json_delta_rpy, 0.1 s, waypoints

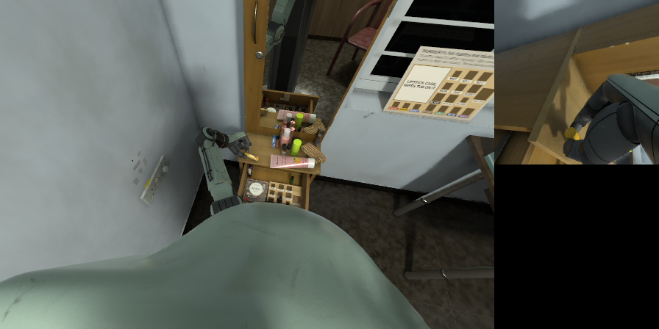R 638 160 175, -12 -59 -80, 98 -18 -1, 4, tips 20 40 149, 21 72 151, 8 54 76, -14 51 68. Base. Camera 96 17 1005, 50 13 -86, 25 -97 0

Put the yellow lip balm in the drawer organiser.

{"arm": {"position": {"x": -51.3, "y": -21.7, "z": 4.5}, "rotation": {"roll": 14.9, "pitch": -2.2, "yaw": 13.7}, "grip": 0.00, "thumb": {"thumb_x": 2.0, "thumb_y": 12.9, "thumb_z": -4.0}, "index": {"index_x": 1.6, "index_y": -12.8, "index_z": -4.0}, "middle": {"middle_x": 0.0, "middle_y": 0.2, "middle_z": -0.9}, "ring": {"ring_x": 0.0, "ring_y": -0.6, "ring_z": 0.7}}, "base": {"forward": -0.2, "left": 0.0, "turn_left": 0.0}}
